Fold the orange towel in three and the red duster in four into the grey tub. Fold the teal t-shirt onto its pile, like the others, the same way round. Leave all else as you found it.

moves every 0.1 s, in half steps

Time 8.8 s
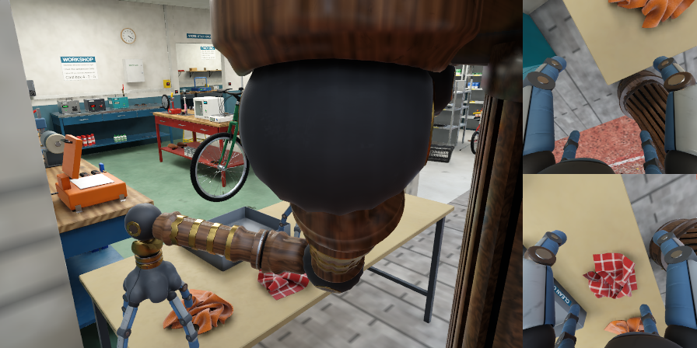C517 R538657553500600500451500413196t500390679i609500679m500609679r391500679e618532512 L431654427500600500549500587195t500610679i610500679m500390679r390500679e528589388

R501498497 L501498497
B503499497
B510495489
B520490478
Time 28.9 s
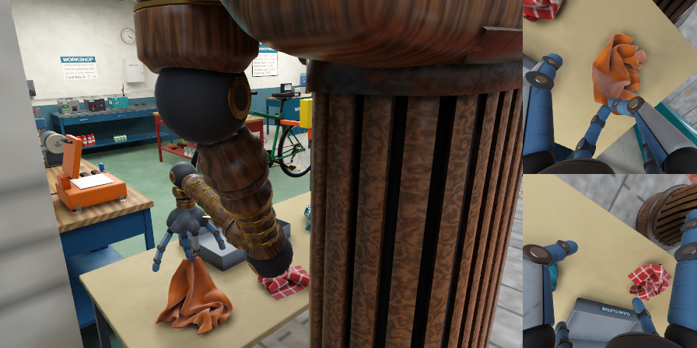C517 R572650584492599486410487458147t500413679i646500657m500580679r354500657e645533528 L436651507499600500555501416000t500508678i616500677m500489679r384500677e500606428

R466482476489520505500t500508500m500489500 L498460483e503492510
R466480476489520505500t500508500m500489500 L498460483
R464480477491520504500t500508500m500488500e489502510 L501458484
R463482474489518505500t500508500m500488500 L499458485e510486520
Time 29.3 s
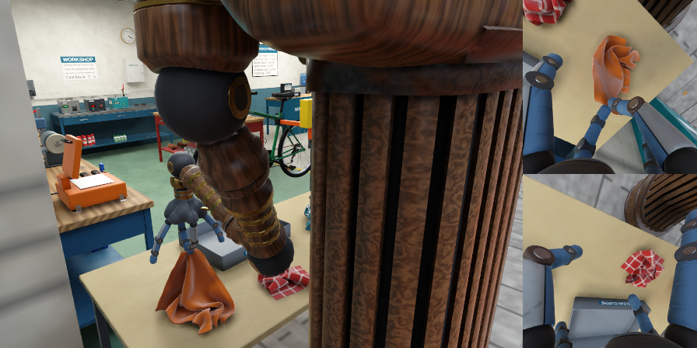C517 R564646579486597480405481474123t500424679i646500657m500566679r354500657e644534529 L436642504499600500555501416000t500508678i616500677m500489679r384500677e500606428

R464482473488518503500t500508500m500488500 L497458486e516480523
R465482475488520503500t500509500m500488500 L499458485e526472530
R464482473489520505500t500511500m500487500 L499458485e536464536
R464482471489518505500t500512500m500487500 L499458485e536460538
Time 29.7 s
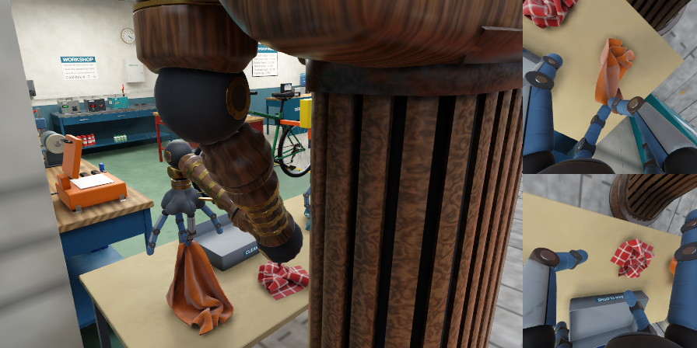C517 R556643573480594474403477490096t500436679i646500657m500551679r354500657e643534529 L435633501500600501555501416000t500508678i616500677m500489679r384500677e506600434

R462480472489518505500t500512500m500487500 L499458485e534460537
R461482470489520505500t500513500m500494500 L499458485e530460534
R461482470489520505500t500513499m500494499 L499458485e527460533
R461482470489520505500t500513500 L497458486e525460532
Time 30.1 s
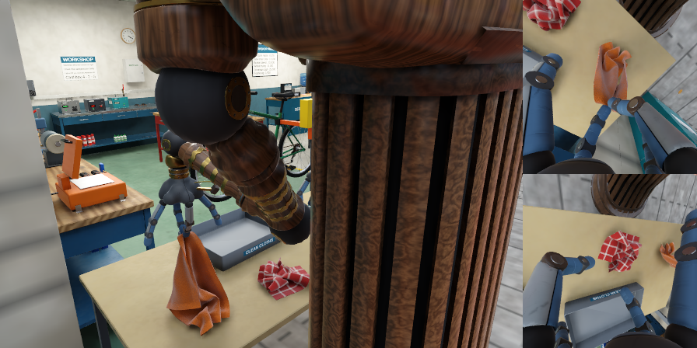C517 R547639567472591470404473507071t500452679i646500657m500542679r354500657e643536529 L435624498500600501555501416000t500508678i616500677m500489679r384500677e513592440

R461482470491520504500t500503499i499500500m500494498 L497458486e520460532
R461482470491518504500t500510496i497500503m500481493r503500503 L497456486e519460531
R460482468489518505500t500504500i500500499m500500501r501500500 L500458487e519458529
R460482468487518504500t500508498i499500501m500493497r501500501 L498458487e516460528
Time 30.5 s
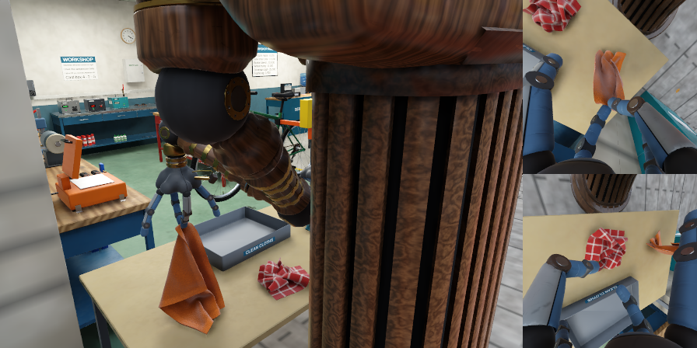C517 R538635561465588468407472523052t500461677i644500659m500533677r356500659e644538528 L435615496500600500555500416000t500508678i616500677m500489679r384500677e518584446

R458482469487518504500t500516495i496500504m500483492r504500503 L497458486e513460527
R457482467486516503500t500499501i505500496m500506502r498500499 L497456486500498500500e512460525
R456482466483514502500i505500496 L498456487500496500500e516452528
R456484466481514503500 L498458487498494501500e519444531
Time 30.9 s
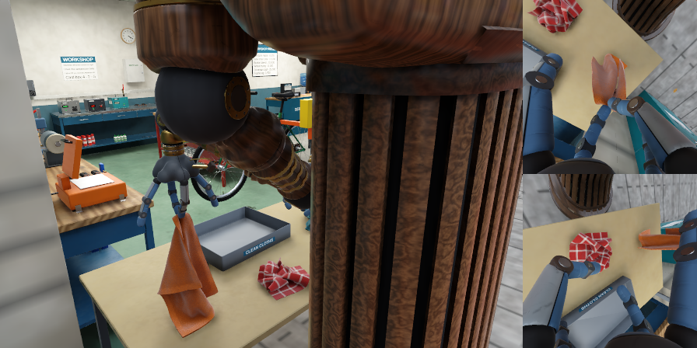C517 R528632554460583462411474538054t500462678i645500658m500535678r355500658e642540529 L434605494500600501556501417000t500508678i616500677m500489679r384500677e522575452

R456484466483514502500 L498458487e519440531
R454482465483514502500 L498456487500496500500e519438529
R454482465481512503500 L498456487500496500500e516436528
R453484463481512503500m500501500 L497456486498494501500e515434526
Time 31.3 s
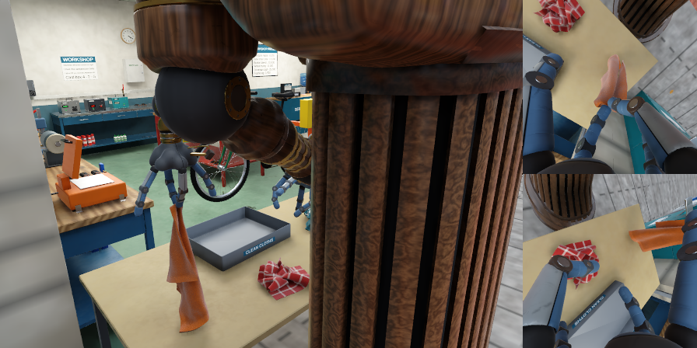C517 R518628547454577455416480550059t500460679i646500657m500539679r354500658e638543531 L434596491500600500559500419000t500508678i616500677m500489679r384500677e526561458

R452484461483514502500 L496456487498494501500e514434524
R451482459483514502500 L498456487500496500500e513430522
R451482459481514503500 L498456487500496500500e512430521
R451484459482514504500 L498456487498496501500e513426518
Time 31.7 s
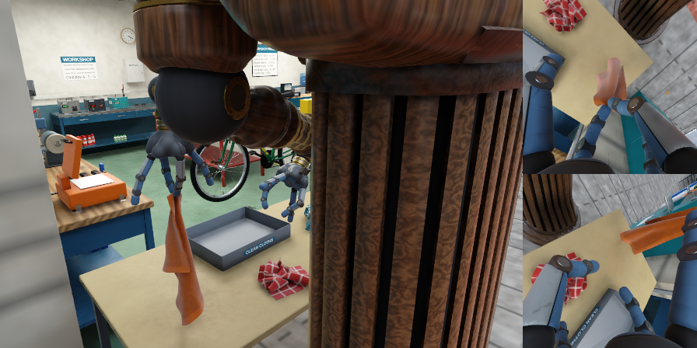C517 R506625539449570450422487562060t500460679i646500657m500540679r354500658e635547533 L433587489500600500562500421000t500508678i616500677m500489679r384500677e529546463

R451484459484514503500 L497456488498496501500e512424516
R450484458483514502500 L497456488500496500500e507426514
R448484458483514502500 L497456488500496500500e510424511
R452484461483512502500 L497460488500496500500e506426508
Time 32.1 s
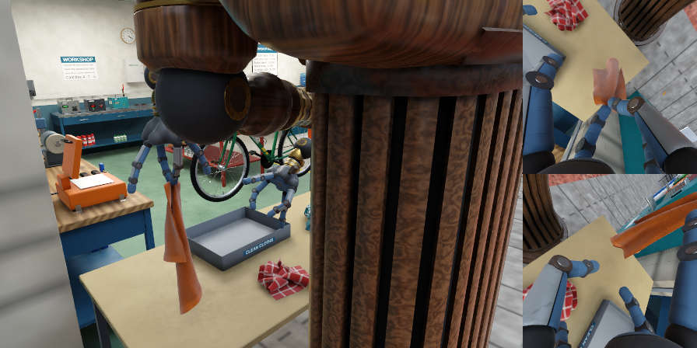C517 R495621530442562447429495571060t500460679i646500657m500540679r354500658e631551533 L432577488501600500564500423000t500508678i616500677m500489679r384500677e532529466

R457486463486510503500 L497464490498496501500e504434505
R468490471490508503500 L498470492498496501500e505444502
R479492479492506502500 L499478494e503460501
R489494487 Le500482500
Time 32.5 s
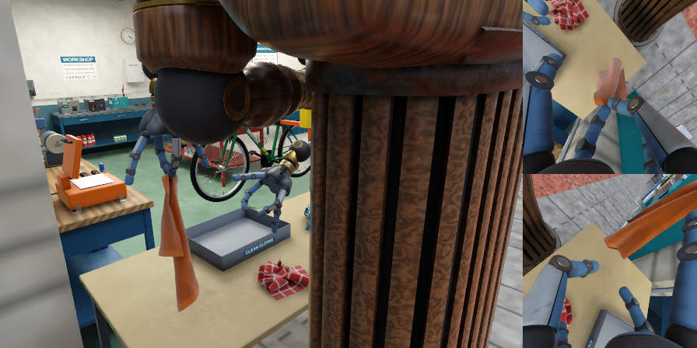C517 R488619525439557446433500575060t500460679i646500657m500540679r354500658e629554534 L432572487500600500566500425000t500508678i616500677m500489679r384500677e533516467

hold
L500500496
hold
hold
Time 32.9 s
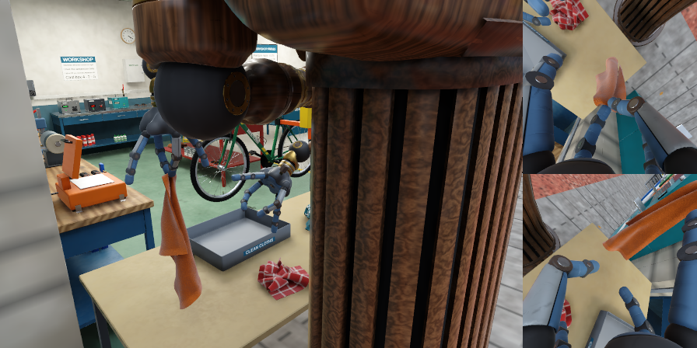C517 R488619525439557446434500575060t500460679i646500657m500540679r354500658e628554534 L432572486500600500566499425000t500508678i616500677m500489679r384500677e533515467

hold
R500498496
R499498494
hold
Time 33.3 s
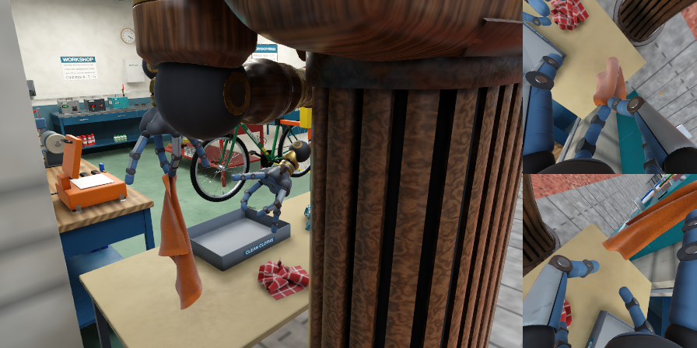C517 R488619524439557446433500575060t500460679i646500657m500540679r354500658e628554534 L432572486500600500566499425000t500508678i616500677m500489679r384500677e533515467

hold
hold
hold
hold
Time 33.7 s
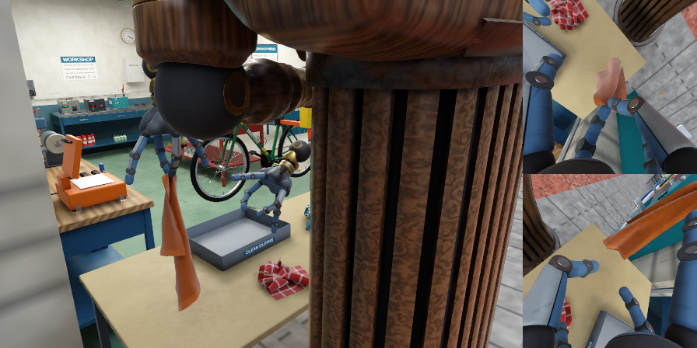C517 R488619524439557446433500575060t500460679i646500657m500540679r354500658e628554534 L432572486500600500566499425000t500508678i616500677m500489679r384500677e533515467

hold
hold
hold
hold
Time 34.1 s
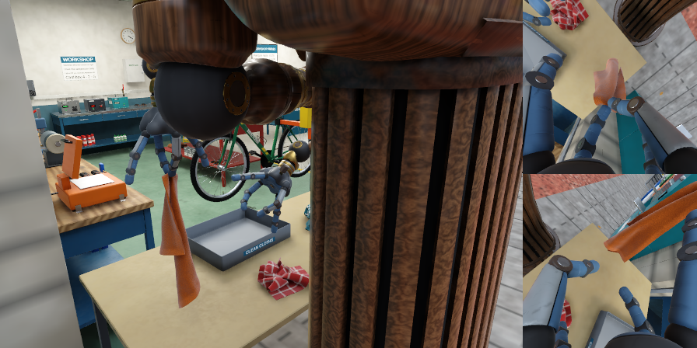C517 R488619524439557446433500575060t500460679i646500657m500540679r354500658e628554534 L432572486500600500566499425000t500508678i616500677m500489679r384500677e533515467

hold
hold
hold
hold
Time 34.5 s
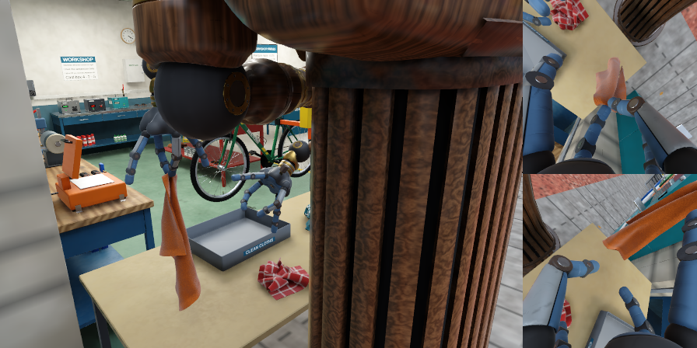C517 R488619524439557446433500575060t500460679i646500657m500540679r354500658e628554534 L432572486500600500566499425000t500508678i616500677m500489679r384500677e533515467

hold
hold
hold
hold
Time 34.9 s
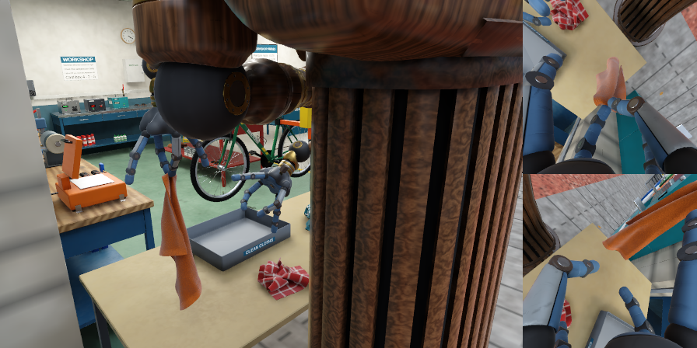C517 R488619524439557446433500575060t500460679i646500657m500540679r354500658e628554534 L432572486500600500566499425000t500508678i616500677m500489679r384500677e533515467

hold
hold
hold
hold
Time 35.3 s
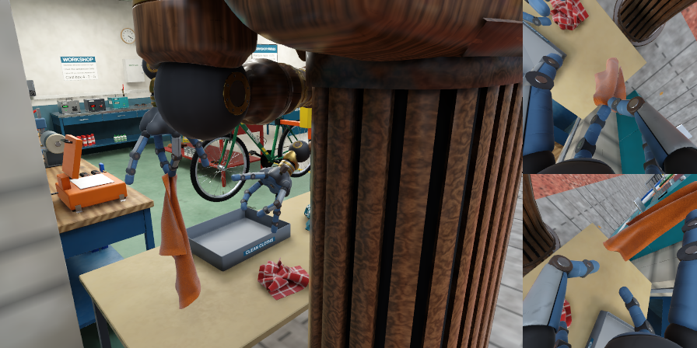C517 R488619524439557446433500575060t500460679i646500657m500540679r354500658e628554534 L432572486500600500566499425000t500508678i616500677m500489679r384500677e533515467

hold
hold
hold
hold
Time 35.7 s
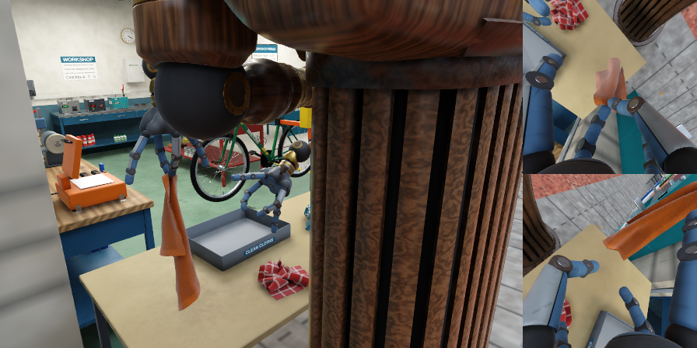C517 R488619524439557446433500575060t500460679i646500657m500540679r354500658e628554534 L432572486500600500566499425000t500508678i616500677m500489679r384500677e533515467

hold
hold
hold
hold
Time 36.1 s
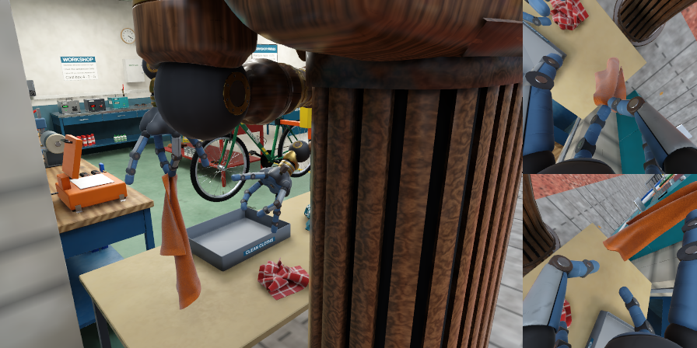C517 R488619524439557446433500575060t500460679i646500657m500540679r354500658e628554534 L432572486500600500566499425000t500508678i616500677m500489679r384500677e533515467

hold
hold
hold
hold
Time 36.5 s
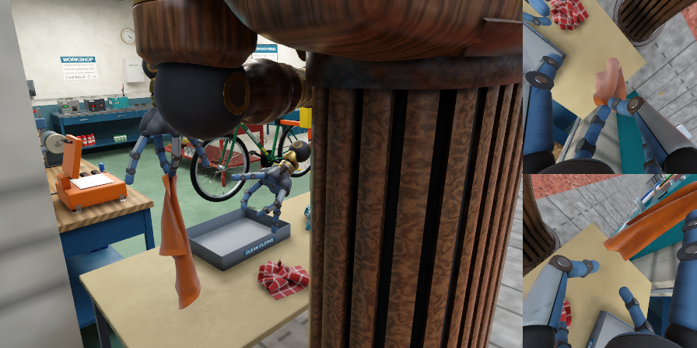C517 R488619524439557446433500575060t500460679i646500657m500540679r354500658e628554534 L432572486500600500566499425000t500508678i616500677m500489679r384500677e533515467

hold
hold
hold
hold
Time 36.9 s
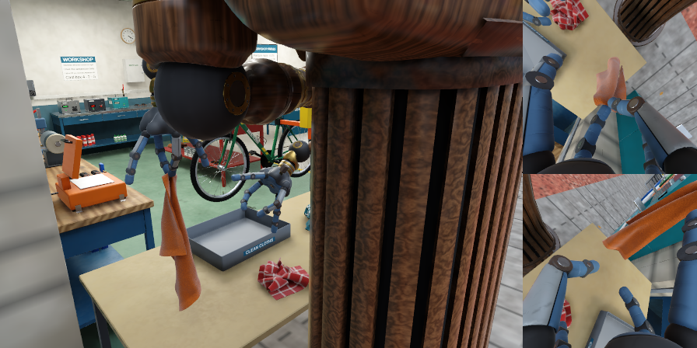C517 R488619524439557446433500575060t500460679i646500657m500540679r354500658e628554534 L432572486500600500566499425000t500508678i616500677m500489679r384500677e533515467

hold
hold
hold
hold
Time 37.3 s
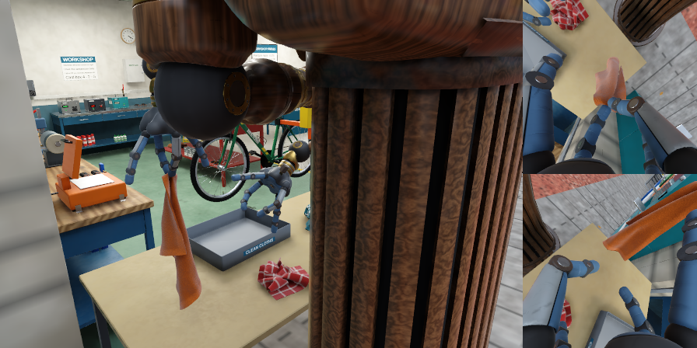C517 R488619524439557446433500575060t500460679i646500657m500540679r354500658e628554534 L432572486500600500566499425000t500508678i616500677m500489679r384500677e533515467

hold
hold
hold
hold
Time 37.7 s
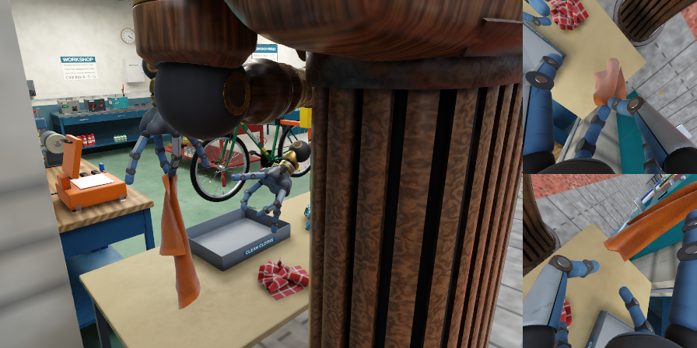C517 R488619524439557446433500575060t500460679i646500657m500540679r354500658e628554534 L432572486500600500566499425000t500508678i616500677m500489679r384500677e533515467

hold
hold
hold
hold
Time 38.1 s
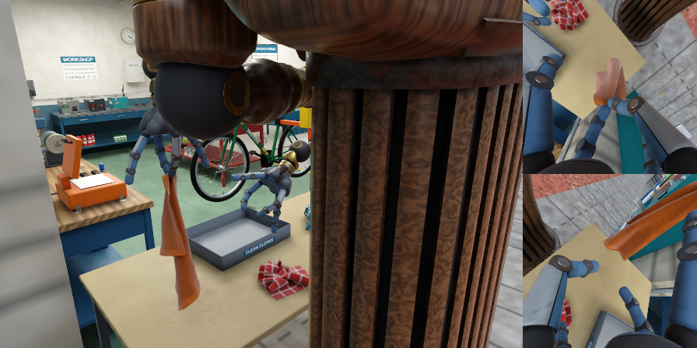C517 R488619524439557446433500575060t500460679i646500657m500540679r354500658e628554534 L432572486500600500566499425000t500508678i616500677m500489679r384500677e533515467

hold
hold
hold
hold
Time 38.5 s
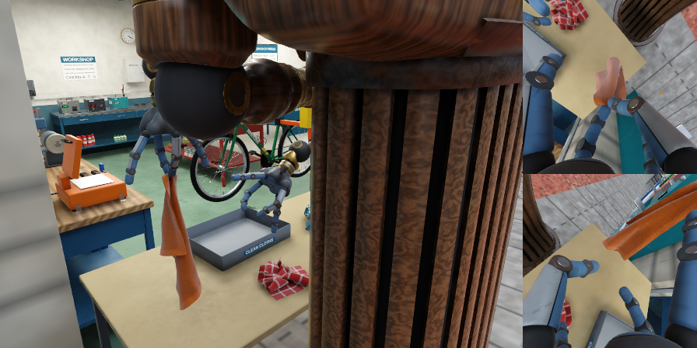C517 R488619524439557446433500575060t500460679i646500657m500540679r354500658e628554534 L432572486500600500566499425000t500508678i616500677m500489679r384500677e533515467

hold
hold
hold
hold
hold
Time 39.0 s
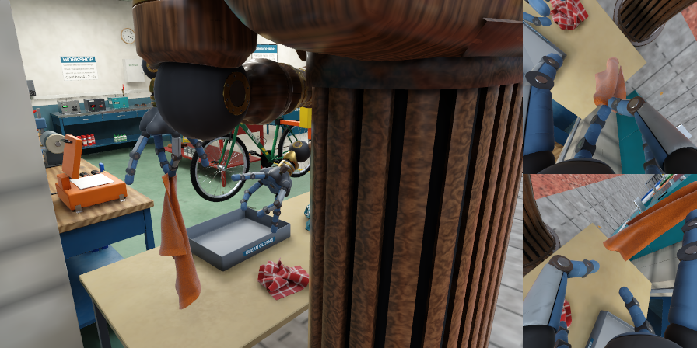C517 R488619524439557446433500575060t500460679i646500657m500540679r354500658e628554534 L432572486500600500566499425000t500508678i616500677m500489679r384500677e533515467

hold
hold
hold
hold
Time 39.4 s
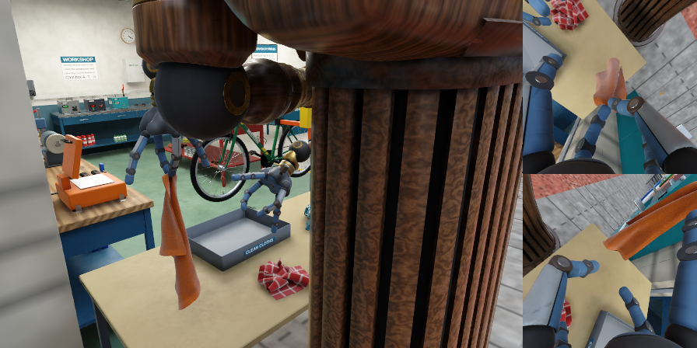C517 R488619524439557446433500575060t500460679i646500657m500540679r354500658e628554534 L432572486500600500566499425000t500508678i616500677m500489679r384500677e533515467

hold
hold
hold
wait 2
R496498495498502501500t500502500m500497500 L500498496500492500500
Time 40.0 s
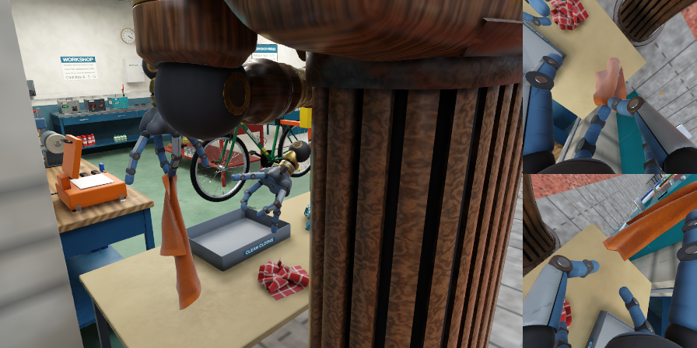C517 R488619524439557446434500575060t500460679i646500657m500540679r354500658e628554534 L432572486500600500566499425000t500508678i616500677m500489679r384500677e533515467

R492500493t500504500m500495500 L500498496500484500500
R488502490497500504500t500504500 L500498496502478499500
R483504488496500506500t500503499i499500501m500495498r501500500 L500500496502472499500
R482504486496500506500t500511496i495500504m500484493r505500505 L500500496500470500500
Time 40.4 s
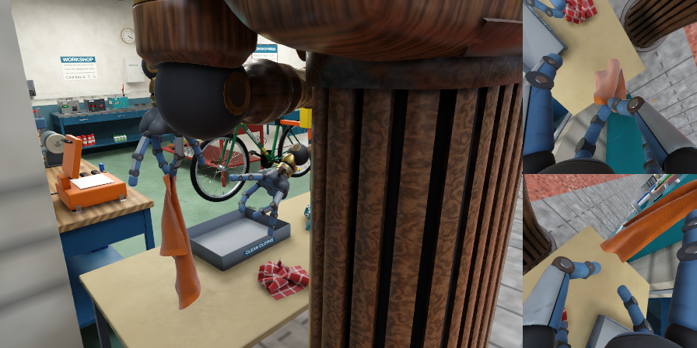C517 R485620523436554444434500575049t500465678i646500658m500534678r355500658e627558533 L432572486501600500579499439000t500508678i616500677m500490679r384500677e533516467

R482504486495500504500t500502500i499500500m500496499r499500500 L500498496500470500500
R483502488495500504500t500506498i496500503m500490497r504500503 L501498497500470500500e500496500
R483502488496500506500t500495503i503500497m500508504r498500498 L498498496500470500500
R483504488496500506500t500496502i503500498m500508503r498500498 L500498496500470500500
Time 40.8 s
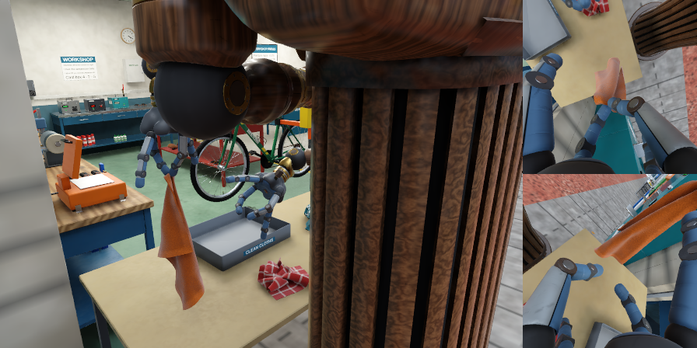C517 R481621521434549443434500575040t500468678i643500659m500528677r360500662e625563531 L432572486501600500591499459000t500508678i616500677m500490679r384500677e533516467

R483504488495500504500r497500497 L500498496501470502500
R483504488495500504500r495500496 L500498496501470502500
R483504488495500504500r495500496 L500500496500470500500
R483504488495500504500r495500496 L500500496500470500500
